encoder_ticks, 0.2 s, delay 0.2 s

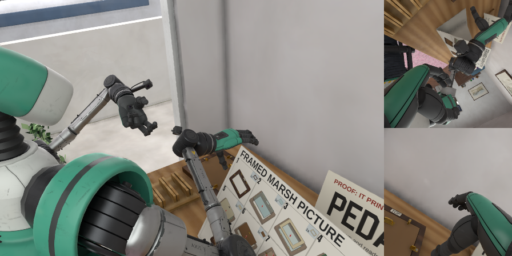R joints 36 30 -38 113 -18 -90 62, 578 -214 163, 45 -25 -86, 75 -42 51, 96, tips 15 -12 123, 21 106 124, 4 107 126, -13 107 122, -28 104 102. L joints 54 22 -29 91 120 -96 125, 413 -17 345, -45 -81 38, 21 32 93, 51, tips 15 -14 124, 24 -79 125, 6 -80 125, -10 -41 66, -22 -39 60. Torso joints 285. Base. Camera -221 -544 714, 76 46 -46, 48 -87 -8
2462,2389,1619,3337,1841,1024,2757,96,15,-12,123,21,106,124,4,107,126,-13,107,122,-28,104,102,2661,2297,1723,3083,3414,954,3468,51,15,-14,124,24,-79,125,6,-80,125,-10,-41,66,-22,-39,60,285,0,0,2048

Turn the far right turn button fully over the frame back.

done
